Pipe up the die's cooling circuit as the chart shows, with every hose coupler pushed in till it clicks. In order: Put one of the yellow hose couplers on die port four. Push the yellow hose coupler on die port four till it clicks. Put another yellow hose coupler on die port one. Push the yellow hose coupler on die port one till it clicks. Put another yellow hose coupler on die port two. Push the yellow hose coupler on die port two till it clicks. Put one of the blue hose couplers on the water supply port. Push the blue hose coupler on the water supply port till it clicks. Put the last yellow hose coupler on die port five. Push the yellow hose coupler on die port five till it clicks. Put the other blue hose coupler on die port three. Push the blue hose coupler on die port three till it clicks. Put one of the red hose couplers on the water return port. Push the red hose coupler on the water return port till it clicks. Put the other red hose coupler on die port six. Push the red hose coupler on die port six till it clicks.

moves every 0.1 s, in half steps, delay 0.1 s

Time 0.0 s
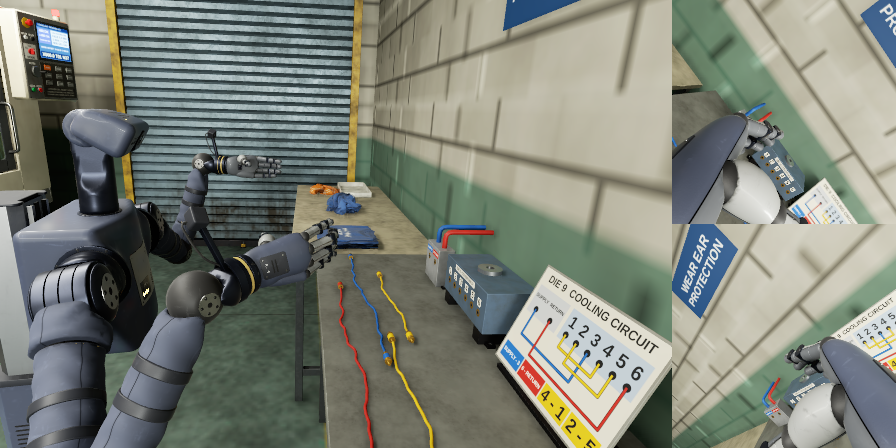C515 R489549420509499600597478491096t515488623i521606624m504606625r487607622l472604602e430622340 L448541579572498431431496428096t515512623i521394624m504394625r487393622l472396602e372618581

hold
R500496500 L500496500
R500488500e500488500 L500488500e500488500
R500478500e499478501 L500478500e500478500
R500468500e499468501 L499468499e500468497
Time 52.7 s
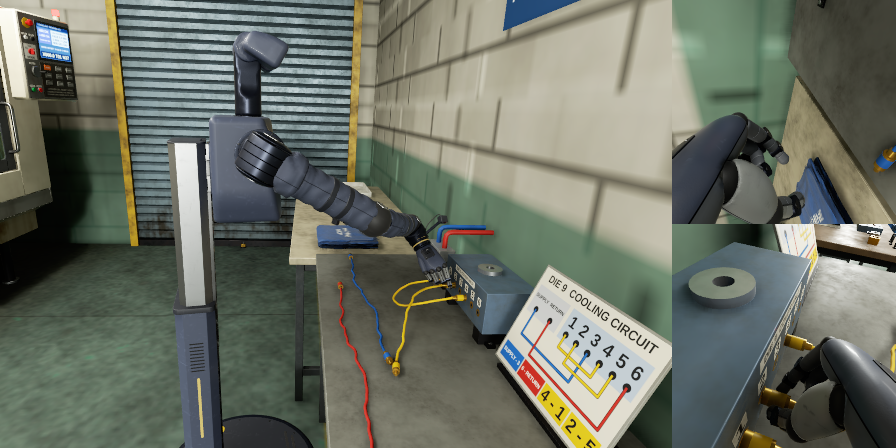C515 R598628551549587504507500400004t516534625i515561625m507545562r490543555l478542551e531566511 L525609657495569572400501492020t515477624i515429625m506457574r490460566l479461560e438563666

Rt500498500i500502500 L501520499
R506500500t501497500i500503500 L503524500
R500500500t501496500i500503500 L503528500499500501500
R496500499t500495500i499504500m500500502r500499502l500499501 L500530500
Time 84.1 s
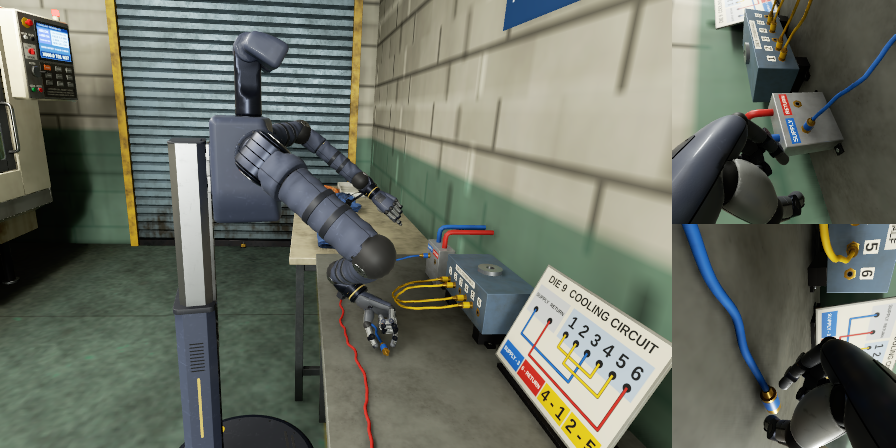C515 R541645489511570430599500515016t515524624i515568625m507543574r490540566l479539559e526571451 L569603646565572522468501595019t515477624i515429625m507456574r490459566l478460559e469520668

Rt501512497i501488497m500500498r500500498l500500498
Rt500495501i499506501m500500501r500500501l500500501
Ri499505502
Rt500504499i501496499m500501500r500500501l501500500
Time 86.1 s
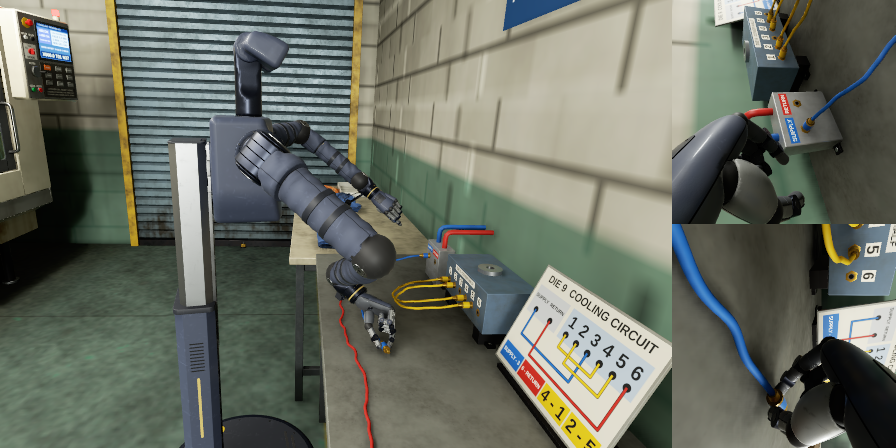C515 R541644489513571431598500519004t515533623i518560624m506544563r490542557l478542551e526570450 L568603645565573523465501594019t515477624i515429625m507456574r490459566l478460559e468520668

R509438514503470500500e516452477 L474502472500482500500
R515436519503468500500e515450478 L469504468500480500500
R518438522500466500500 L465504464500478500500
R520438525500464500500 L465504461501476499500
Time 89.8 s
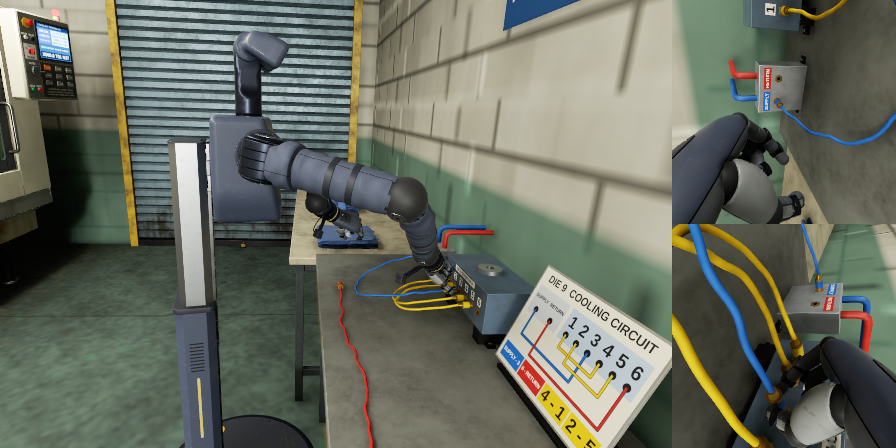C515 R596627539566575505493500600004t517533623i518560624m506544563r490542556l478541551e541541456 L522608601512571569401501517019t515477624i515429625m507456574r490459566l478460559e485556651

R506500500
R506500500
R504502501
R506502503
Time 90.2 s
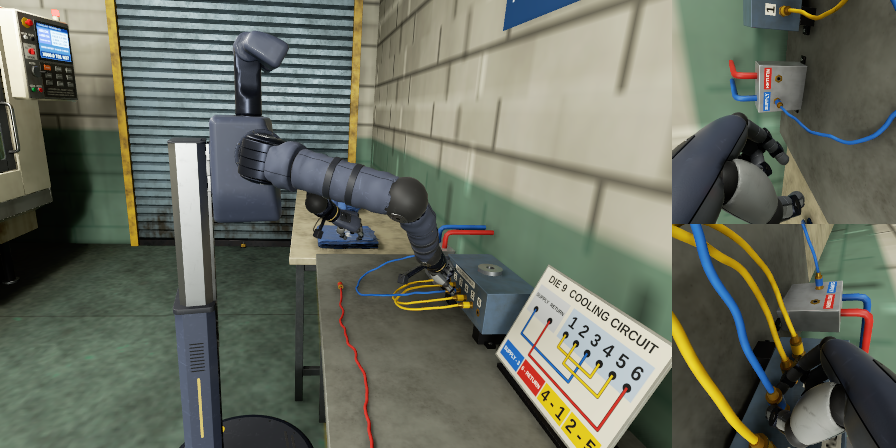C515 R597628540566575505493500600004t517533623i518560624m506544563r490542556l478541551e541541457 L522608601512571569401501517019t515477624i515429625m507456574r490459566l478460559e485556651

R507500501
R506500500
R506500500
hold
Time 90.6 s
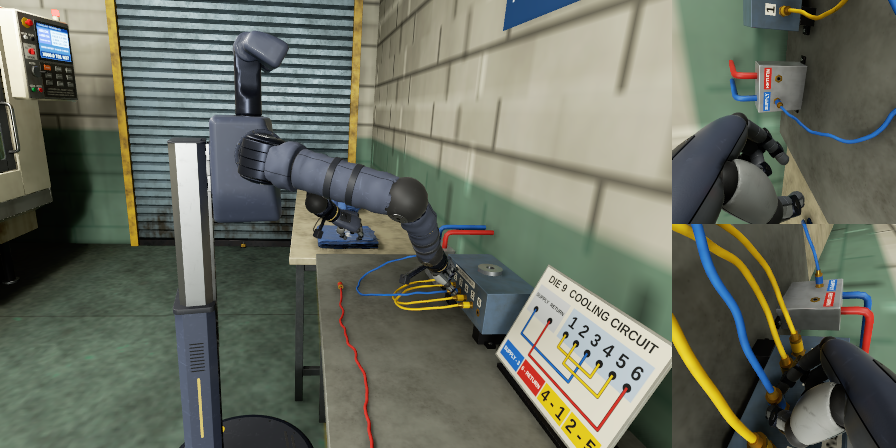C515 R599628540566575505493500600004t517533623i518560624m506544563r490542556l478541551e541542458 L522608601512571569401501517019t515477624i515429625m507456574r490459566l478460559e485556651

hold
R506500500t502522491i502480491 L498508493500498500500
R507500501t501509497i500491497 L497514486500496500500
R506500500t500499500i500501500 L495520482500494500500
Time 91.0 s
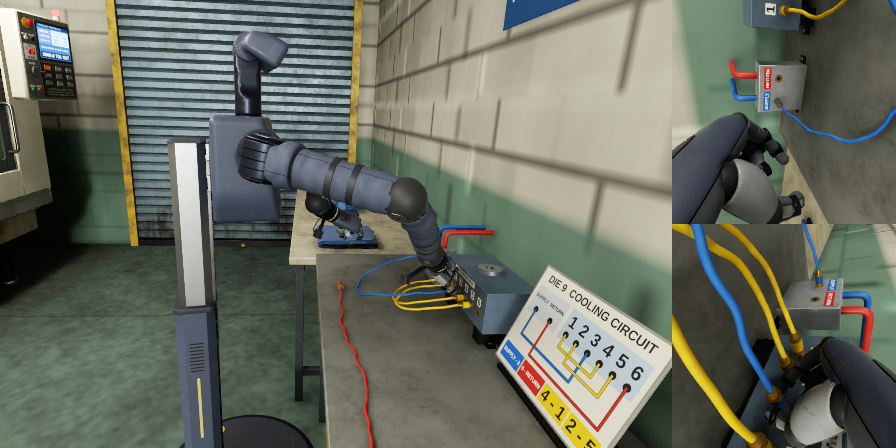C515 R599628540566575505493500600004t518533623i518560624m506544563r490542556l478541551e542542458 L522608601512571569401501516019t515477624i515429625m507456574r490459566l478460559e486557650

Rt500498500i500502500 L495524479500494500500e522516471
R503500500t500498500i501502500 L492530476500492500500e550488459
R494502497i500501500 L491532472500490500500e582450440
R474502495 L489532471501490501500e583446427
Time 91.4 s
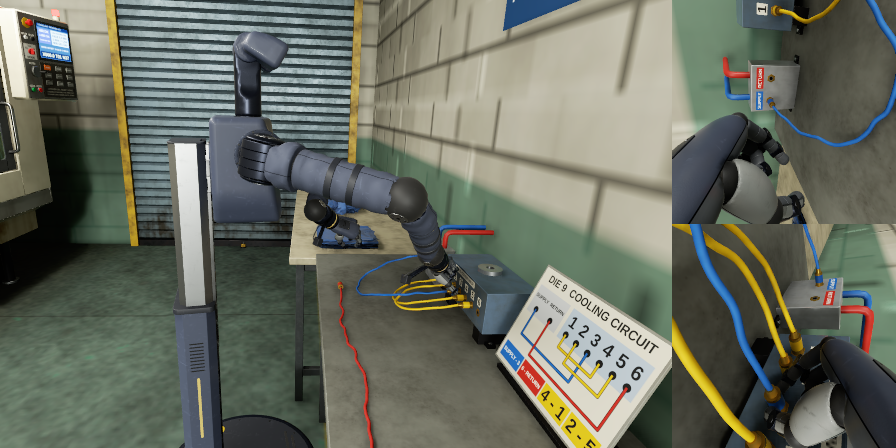C515 R599628540566575505493500600007t518531623i518562625m506544563r490542556l478541551e542542458 L520613597509571570401501513019t515477624i515429625m507456574r490459566l478460559e491559644

R456502494t496502501i497501501m500499511r501498510l501498509 L489534468501490501500e566466425
R463502495i498494501 L486536468500488500500e548488429
R483500498t497503501i498498501 L488534469500488500500e535500434
R497500503t499504500i500494500 L488534472499490501500e523508444
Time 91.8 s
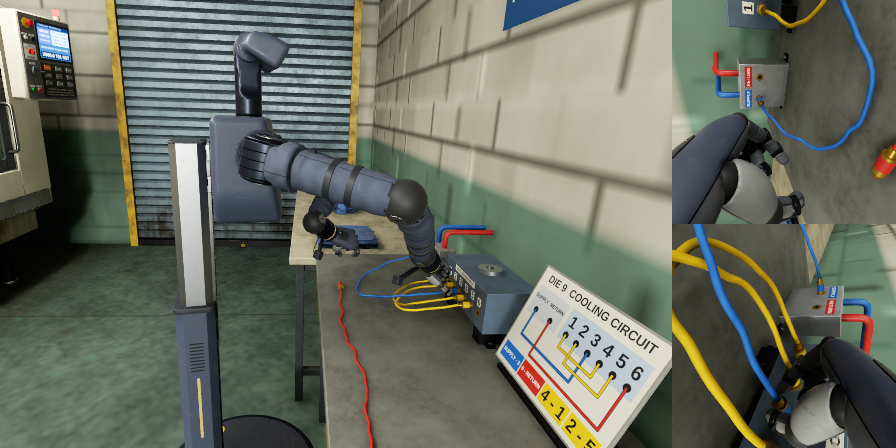C515 R593628539566575504493500600007t515531624i516563626m506543571r490540563l479539557e540542455 L517621590504570571400501504019t515477624i515429625m507456574r490459566l478460559e506551628

R503500503t501507498i501492497 L489534473499490501500e514516450
R506500503t502521492i504477491m500500498r499500498l500500498 L491534475500490500500e509520459
R507500501t501504499i501495499m500500501r499500500l500499500 L494530478501492501500e503522465
R511500500t501513496i502486495m500500498r500500498l500500498 L492528482501494501500e499522475
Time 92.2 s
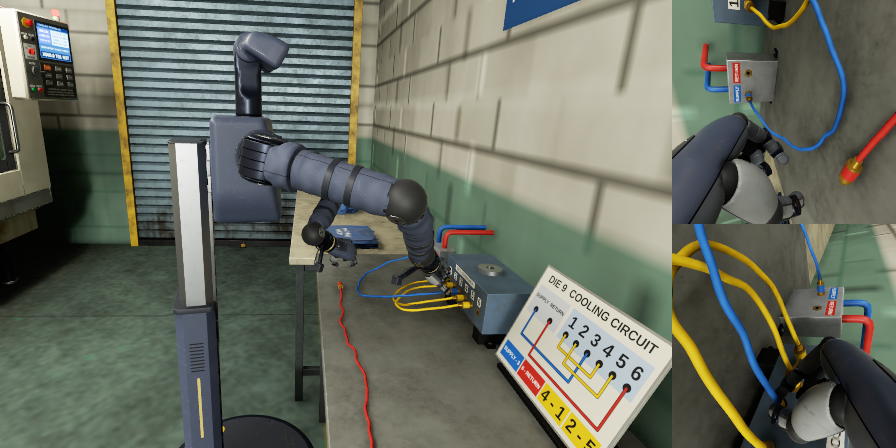C515 R593628539566575505493500600000t515537623i516556625m506543574r490540566l479539559e540542455 L515628584498570571400501496019t515477624i515429625m507456574r490459566l478460559e509554617

R517500500t502523490i504477489m500500497r500500497l500500497 L495526487500494500500e497522480
R523502499t503525490i505476488l501501497 L498526493e497518489
R527502498t502521492i504479491m500500497r500500497l501501497 L501524499499498501500
R531502499t502519493i504481492m500500497r500500497l501501498 L503522500499498501500
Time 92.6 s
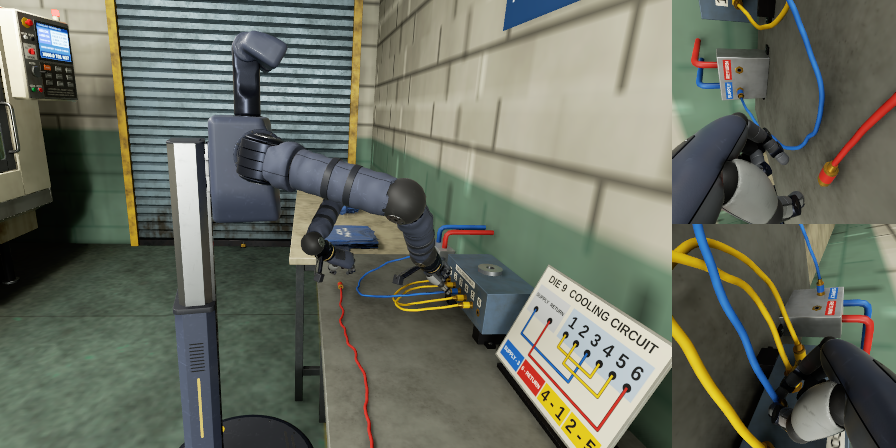C515 R594628540566575505493500600000t515537623i516555625m506544571r490540562l479539556e541542456 L513634581495570571400501492019t515477624i515429625m507456574r490459566l478460559e509559612

R534502499500502497500t502516494i503483493m500500497l500500498 L504520501500498500500
Rt501514495i502486494m500500497r500501497l500500498
R534502496t501510497i502491496m500500497l500500498 L507506501
Rt501509498i502491497m500500497r500501497l500501498
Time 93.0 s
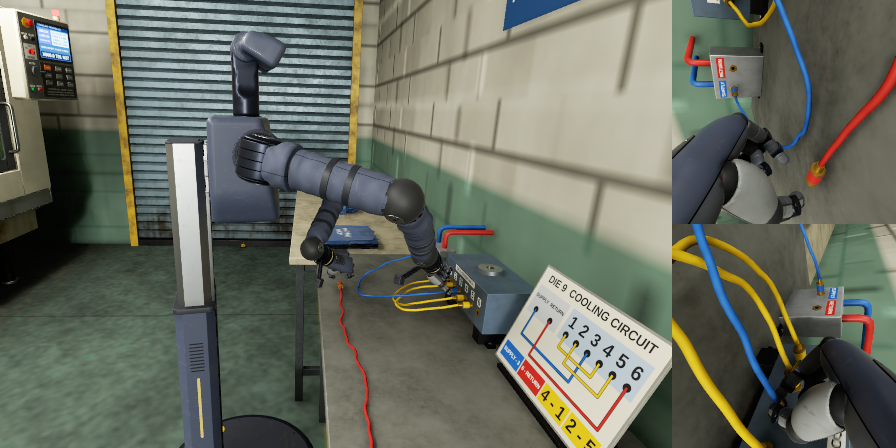C515 R594628540566575505492499600000t516536623i516555625m507544567r490540559l479540554e541542457 L513637581494570571400501491019t515477624i515429625m507456574r490459566l478460559e508561611

Rt501514496i503486495m500500497l500501498
Rt501522492i503478491m500501498r500501499
Rt501524490i503476488r500501499l500501499 L507502501
Rt500518493i501482492m500501499 L510502501
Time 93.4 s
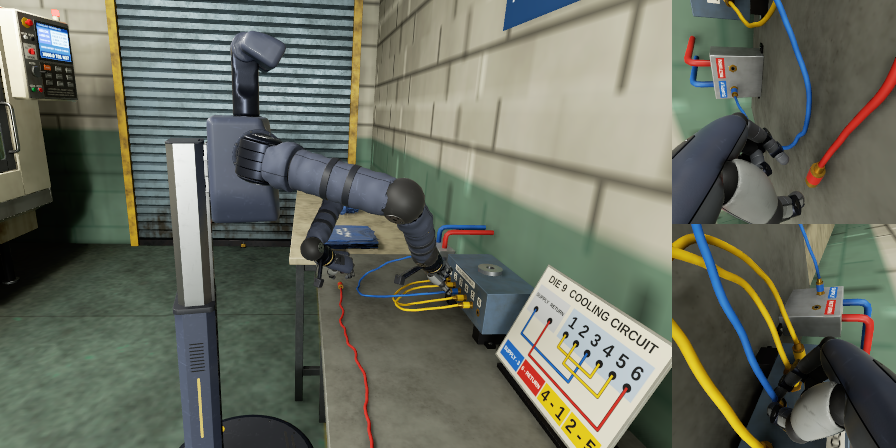C515 R594628540566575506492499600000t517536624i518554625m507544564r490542557l478541551e541542457 L513637581494570571400501491019t515477624i515429625m507456574r490459566l478460559e508561611

Rt500516494i501484493r499501499 L513504501
Rt500514495i501486494 L514506502
Rt500514496i501487495
Rt500515495i501486494
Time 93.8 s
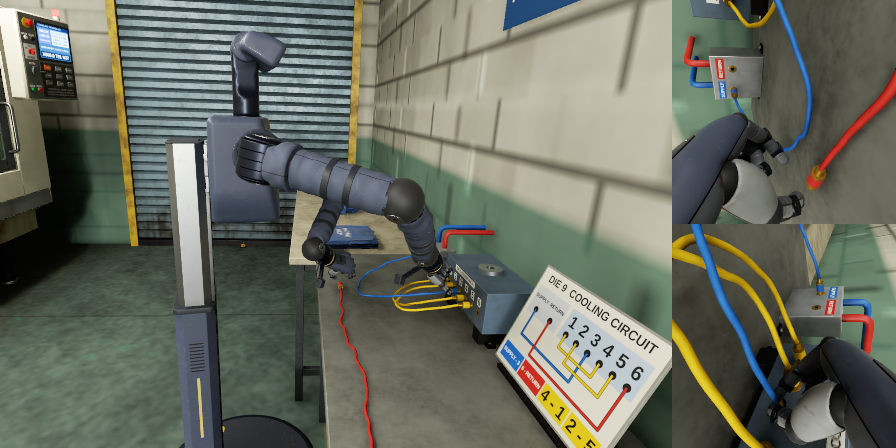C515 R594628540566575506492499600000t517536623i518554625m507545563r490543556l478542551e541542457 L514638581494570571400501491019t515477624i515429625m507456574r490459566l478460559e508561611

Rt500518494i501483493
hold
R524500498t502519493i504482492 L507508504
R507500496t501518494i503483493 L506518511499502501500
R496500496t501517494i503485493 L505528515
R496500499t500507497i501495497m500499504r500499502l501499503 L500532514e483524515
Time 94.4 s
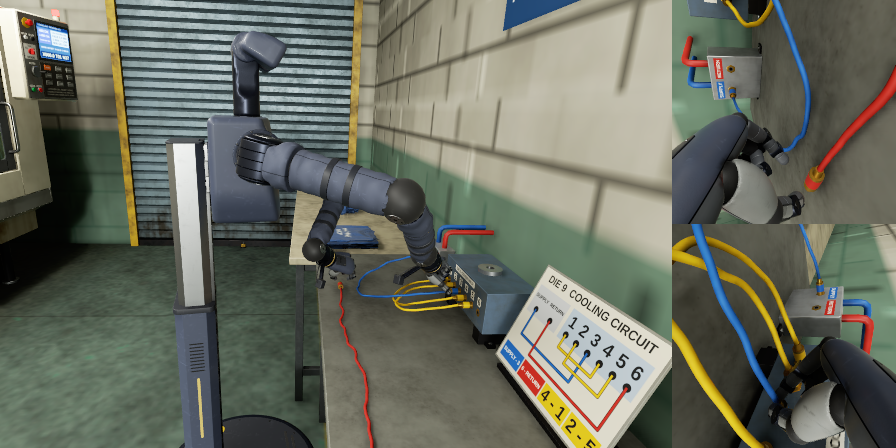C515 R594628540566575505493500600000t516536623i516554625m507545563r490543556l478542551e541542456 L514639582494570571400501491019t515477624i515429625m507456574r490459566l478460559e508562612

R496494499t500495500i500507500m500497506r500498507l501497505 L499532510t500498500i500502500e476532516
R493478499t500489501i499512501m500499510r500498506l501498507 L497526509499502499500t501489498i501511498m500501499r500500498l501500499e479528513
R486456500t500488502i499513501 L497518506t500495500i500505500m500501501r500501500l501500500e486518509
R476436496t500492501i499508500r500500502l500500504 Lt500497500i500504500
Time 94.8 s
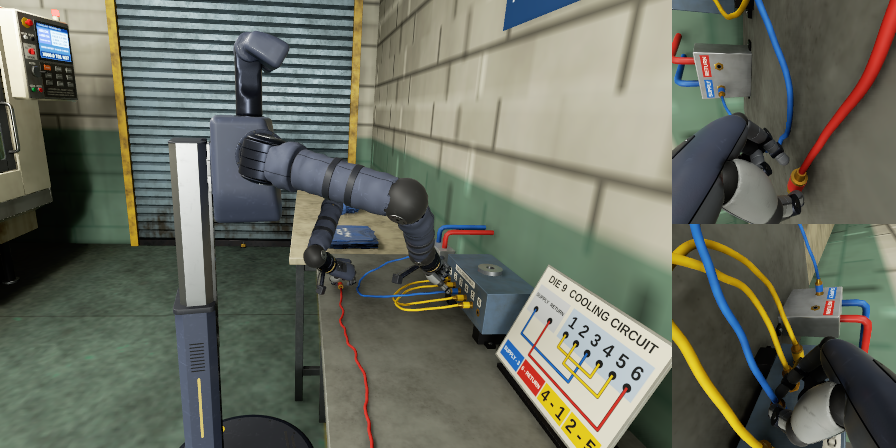C515 R593626540567574505493500600003t515533623i516560625m507543569r490541561l479539556e541541454 L515646585495571571400500492015t515474624i515432625m507456574r490459566l479461559e504567615

R464426488500502500500t500495500i500505500m499500502r500500502l500500502 L500502500500500500500t500500501i500501501r500500501
R451426470500506500500t500497500i500503500e489432462 Lt500498500i500504500
R449438446500514500500m500500501r500500502 Lt500497500i500504500
R463456423500520500500r500500502e460474423 Lt500496500i500505500
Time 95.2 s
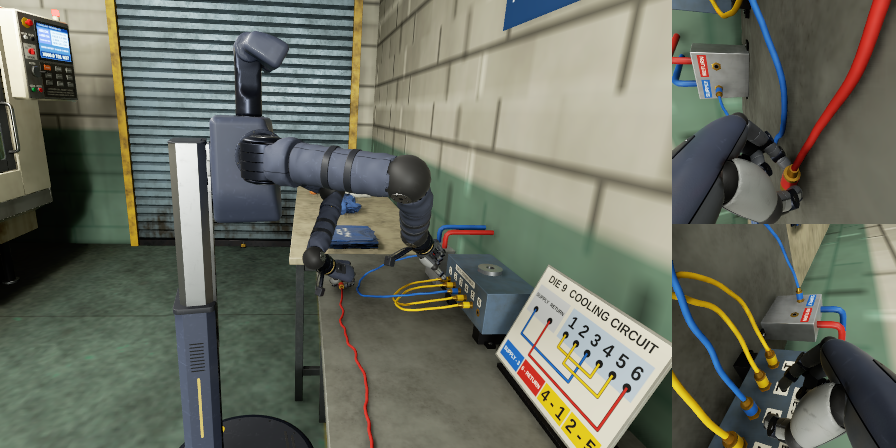C515 R587614538567574504494500600017t515525624i515569625m506543574r490540564l478539559e539527448 L514647585495571571400500493009t515471624i516436625m507457575r490460566l479461559e503568615

R478476413499522501500e450510416 Lt500499500i500502500
R488484417499522501500 Lt501491498i502510497m500500498r500500499l500500499
R491490431500518500500 Lt502480493i503520492m500500497r500500497l500500497
R493490446500514500500e463506457 Lt503472488i505527487m500500497
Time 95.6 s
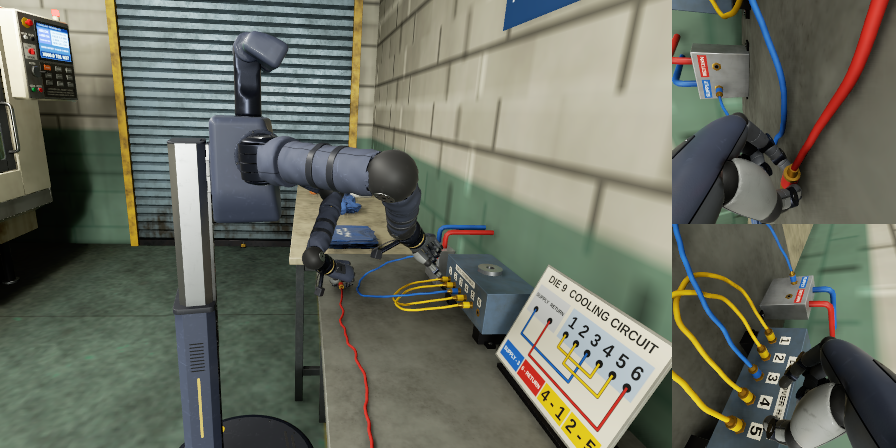C515 R579605519566574493510500599020t515523625i515571625m507544574r490540566l478539559e529526432 L514647585495571571400500493006t515469624i516440626m507457574r490460566l479460559e503568615

R495494465499510501500e471512470 Lm500500497r500500497
R497498483e485508483 Lt503472489i505527487m500500497r500500497l501500498
R498500496500502500500e497502497 Li505528487m500500497l501499498
Lm500500497r500500497l500499498
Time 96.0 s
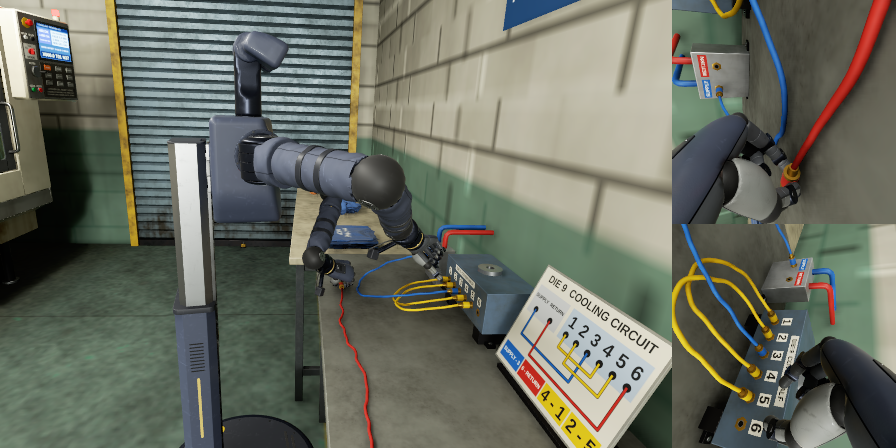C515 R578603511565575488518500598020t515523625i515571625m507544574r490540566l478539559e523528425 L514647585495571571400500493003t515467624i516441625m507457570r490460562l479460556e503568615

R501500501 Lm500500497r500500497l500500498
hold
Lm500500497r500499497l500499498
L497500500
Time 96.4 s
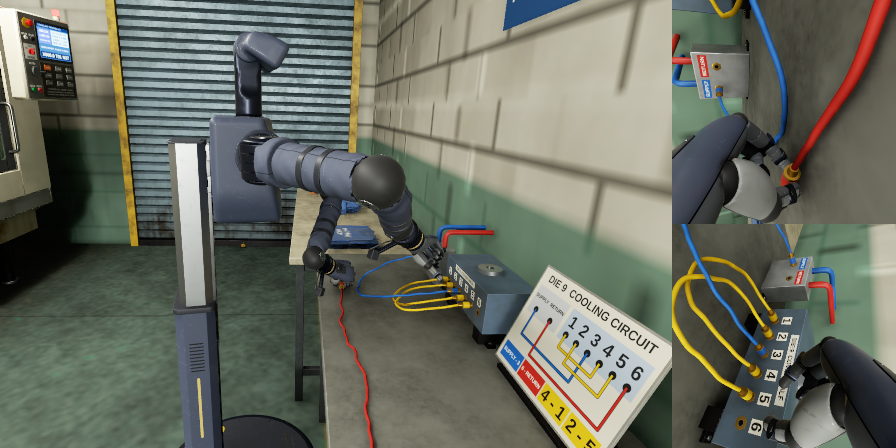C515 R578603511566575488518500598020t515523625i515571625m507544574r490540566l478539559e523527425 L514647585495571571400500493003t515467624i517441625m507457567r490460559l479460553e503568615

L493498499
Lt504473489m500499498r500499499l500499499
hold
hold
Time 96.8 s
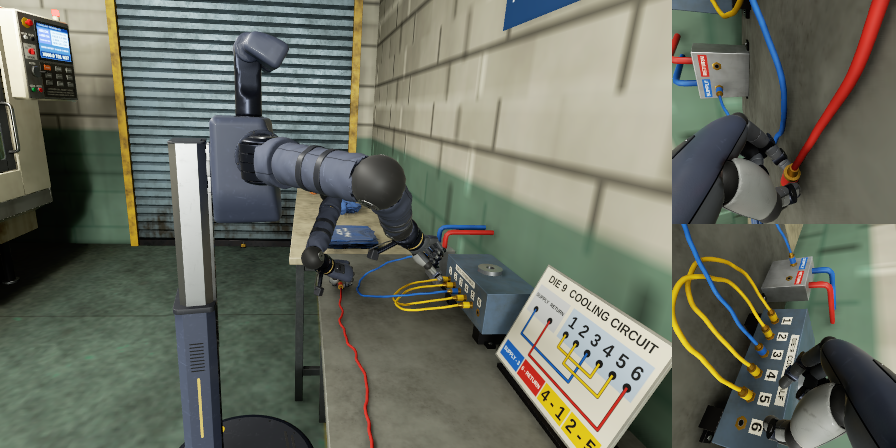C515 R578603511566575488518500598020t515523625i515571625m507544574r490540566l478539559e523527426 L514647585495571571400500493003t515467624i517441625m507456564r490459557l478458552e503568615

R493500490500506500500 L500478500500508500500m500499499r499499499e498492514
R487502479500514500500 L500456500500518500500e497484533
R481502471499522499500 L509440503499526499500e496476545
R476502464499526499500 L519436507499532499500e501460548
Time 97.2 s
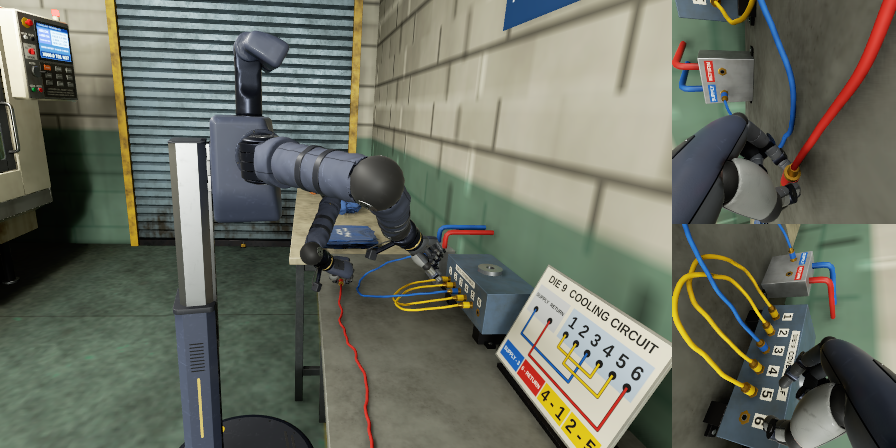C515 R577604509565575485523500597020t515523625i515571625m507544574r490540566l478539559e522528424 L514642585499571571400500499004t515467624i517441625m507455563r490458556l478458551e502567619

R475502460499528499500 L526436508500534500500
R472506457499530499500 L529438511499536501500
R472506454499532499500 L531438510499538501500
R473504455499532499500 L533440512499538501500e496424551
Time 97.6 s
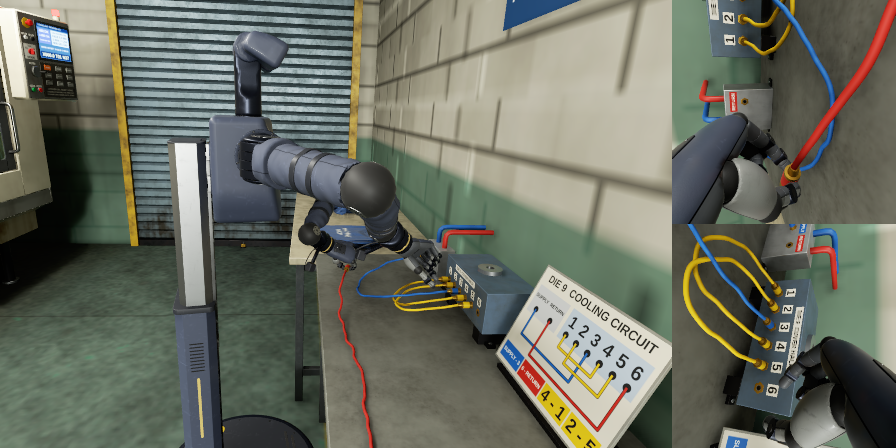C515 R572604501562574473540500592020t515523625i515571625m507544574r490540566l478539559e519531421 L518630586514571569402500520004t515467624i517441625m507455563r490458556l478458551e504555628

R473504455499532499500 L539452515500536500500e478444561
R473504455499532499500 L546466519499536499500e458462573
R472506457499532499500 L556482520497538500500t505473489r500499500e445474575
R473506455499532499500 L563492521499538501500e442480569
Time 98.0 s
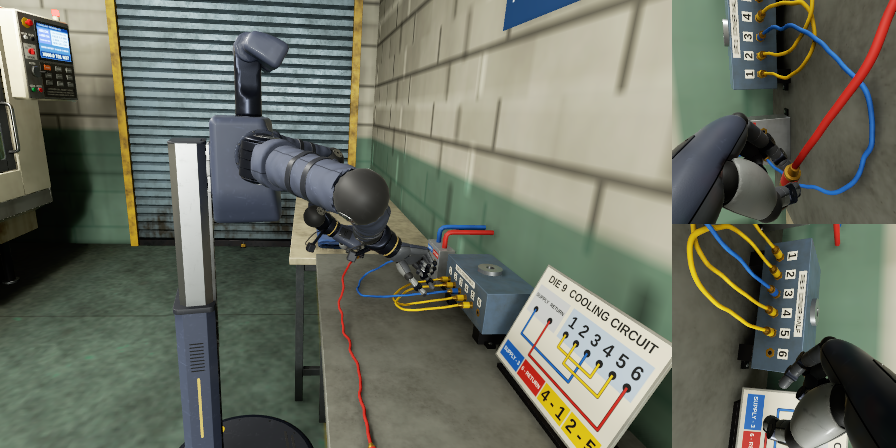C515 R565605489553573458562500578020t515523625i515571625m507544574r490540566l478539559e516533419 L529618588534572561413500549004t515467624i517441625m507455563r490458556l478458551e500543641

R472506454499532499500 L567498522499538501500e441490560
R473506453497532500500 L567502522497538500500e445490552
R475504454499532501500 L567502522497538500500e460482536
R475504454497532500500 L569500524497538500500e477474522
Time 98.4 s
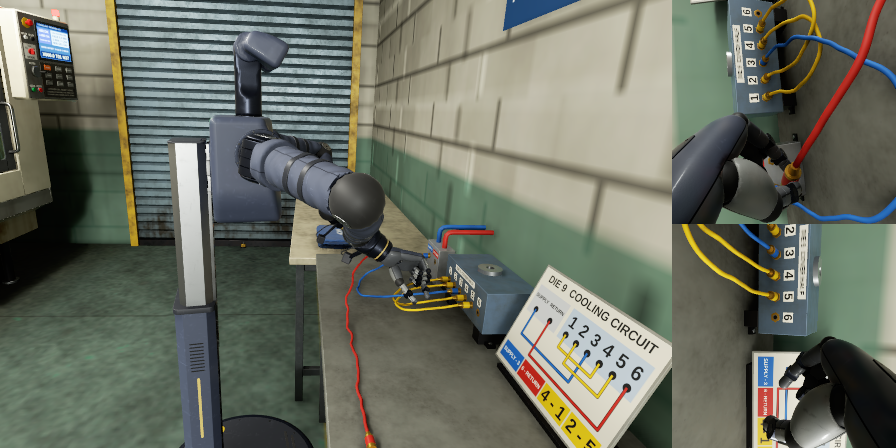C515 R559606479542573446579500561020t515523625i515571625m507544574r490540566l478539559e514534418 L543618592549573548430500571004t517467624i516441625m507455563r490457556l478458551e489539654

R475506454499532499500 L571502524499538501500e490466513
R475506454499532499500 L570502525499536501500
R476504453497532500500 L570500522499536501500
R473504453499532501500 L569502524499538501500
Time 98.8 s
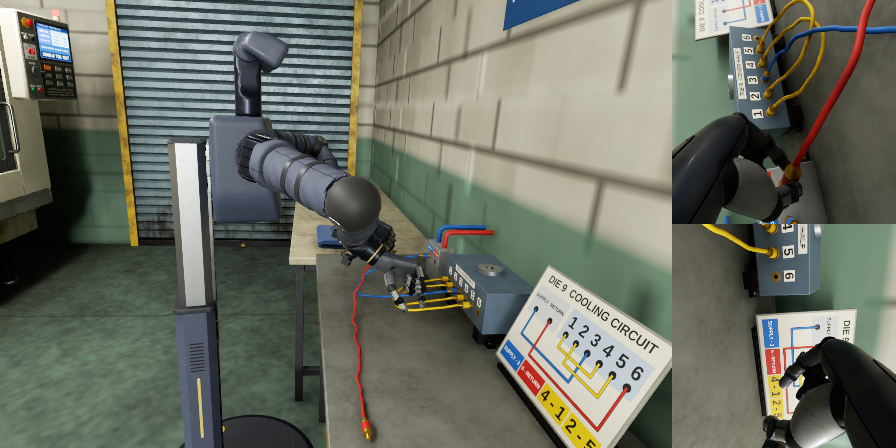C515 R553607469529572437591499541020t515523625i515571625m507544574r490540566l478539559e512536417 L558618596560573533452500588004t517467624i516441625m507455563r490457556l478458551e486533657

R475504454497532500500 L569500524499538501500
R475504454497532500500 L569502524499538501500
R478504457497530500500 L571510521499534501500
R479504458500528500500 L568522518499530501500t502473488
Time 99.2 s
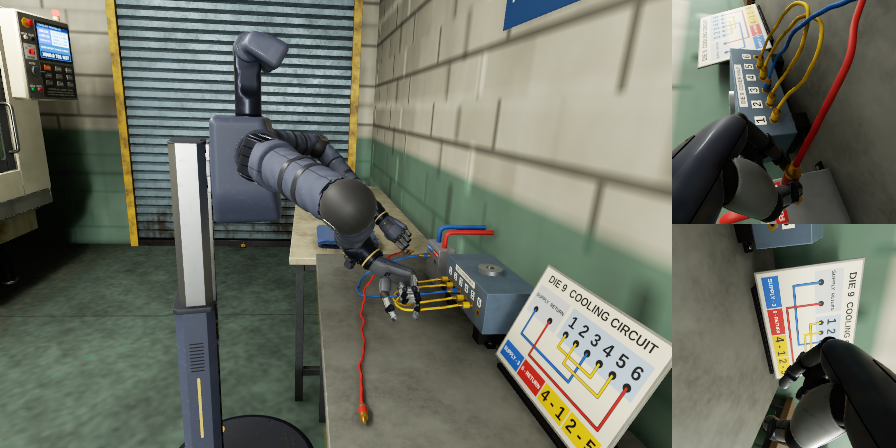C515 R546608459513571431598500519020t515523625i515571625m507544574r490540566l478539559e510537415 L573618600566574515478500598004t517467624i516441625m507455563r490457556l478458551e488533655

R482504464500524500500 L554534513499518501500
R485504469497520500500 L540542507500508500500e518560470
R487502476497516500500 L531534502e512548473
R487500482500512500500 L524522504t501474489e514530477
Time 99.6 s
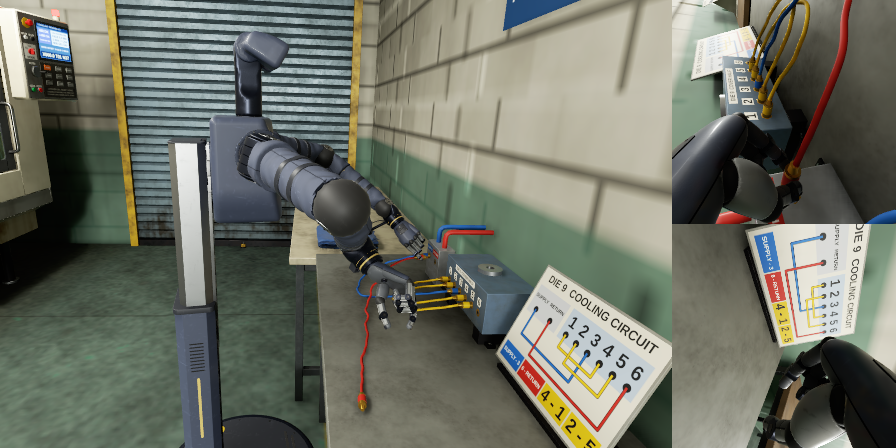C515 R542609451500571429600500501020t515523625i515571625m507544574r490540566l478539559e508537414 L586625603567574505493500600004t518466624i516440625m507455563r490457556l478458551e493543649

R493500490500508500500 L514508502
hold
hold
R500500500 L500498500
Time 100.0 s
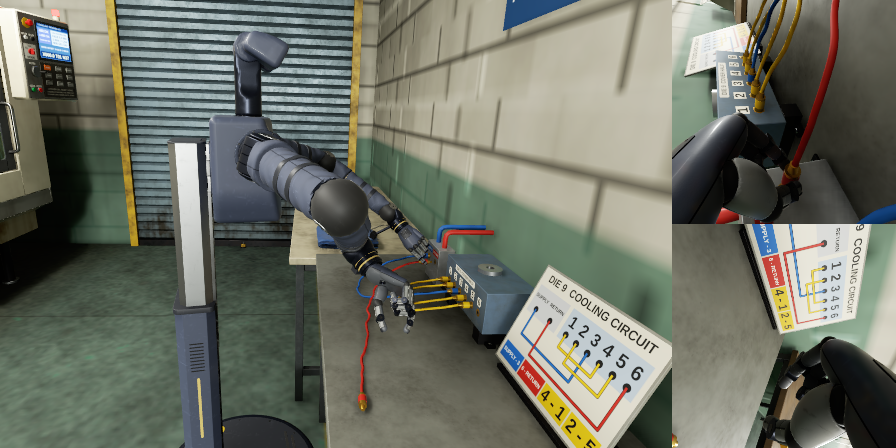C515 R540609448496571429600500494020t515523625i515571625m507544574r490540566l478539559e507536413 L589628603567574505493500600004t517466624i516440625m507455563r490457556l478458551e495547646

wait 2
L501498499
L506498497
L510498495
L511498497
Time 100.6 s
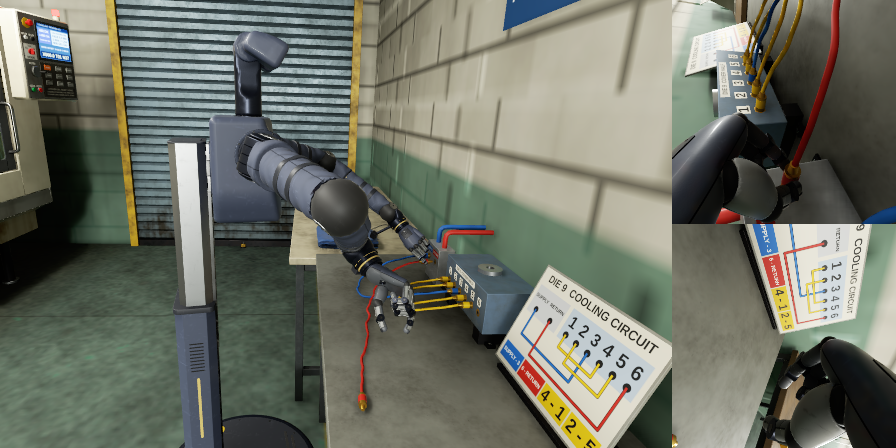C515 R540609448496571429600500494020t515523625i515571625m507544574r490540566l478539559e507536413 L590627603567574505492500600004t517466624i516440625m507455563r490457556l478458551e495547645

L508500500
L507500501t500474489i505529485
L504500501
L506498503
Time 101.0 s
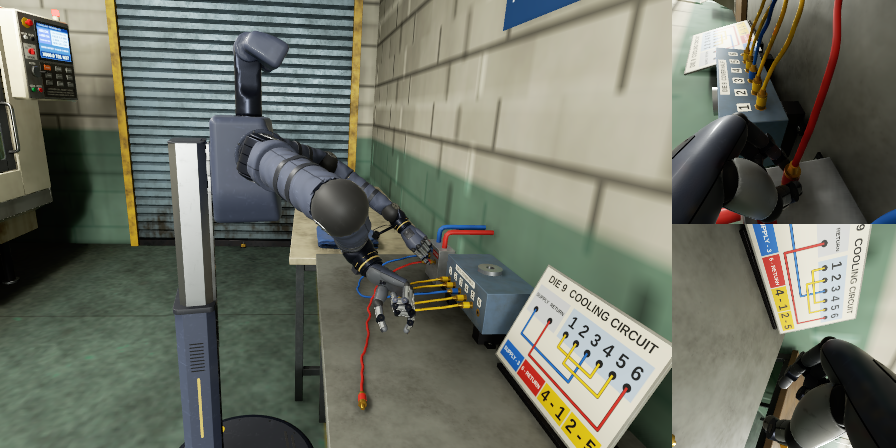C515 R540609448496571429600500494020t515523625i515571625m507544574r490540566l478539559e507536413 L592627602567574505493500600004t517466624i516440625m507455563r490457556l478458551e496548644

L506500503
L506500503
L507500504
hold
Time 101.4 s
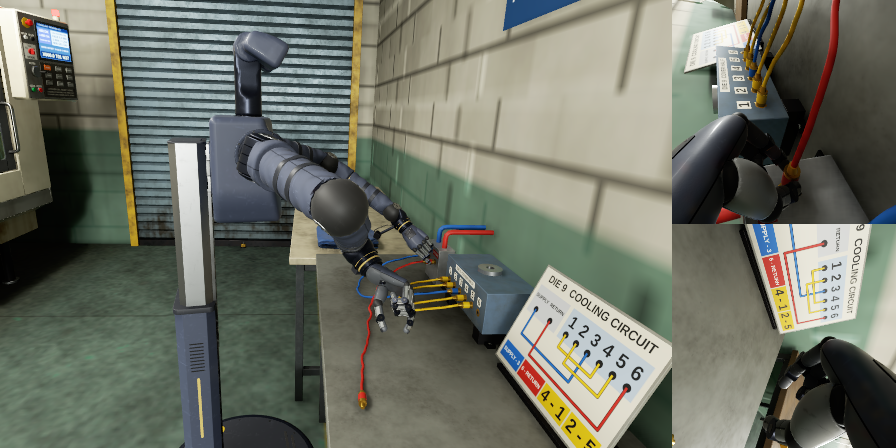C515 R540609448496571429600500494020t515523625i515571625m507544574r490540566l478539559e507536413 L593627603567574505493500600004t517466624i516440625m507455563r490457556l478458551e497548643

L506500503
L506500503
L506498503
L504498501
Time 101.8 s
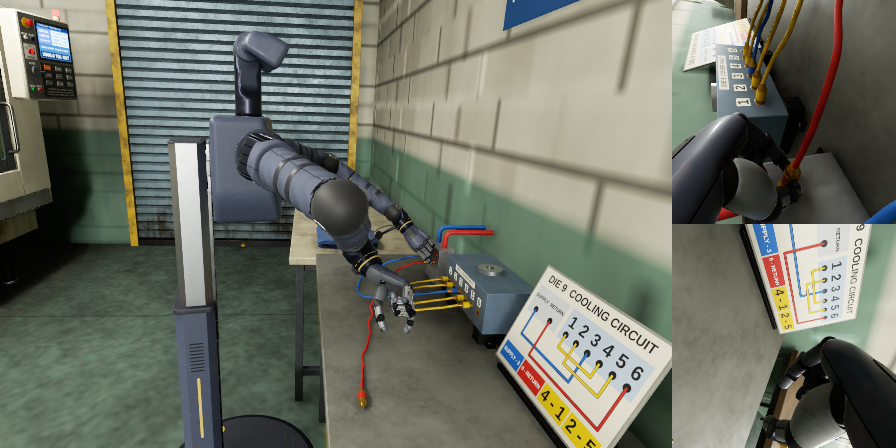C515 R540609448496571429600500494020t515523625i515571625m507544574r490540566l478539559e507536413 L594628603567574505493500600004t516467624i516441625m507455563r490457556l478458551e498549642

hold
hold
R496508499 L506498503t501478492i504523490
R490516499 L507498501t500492498i501509497
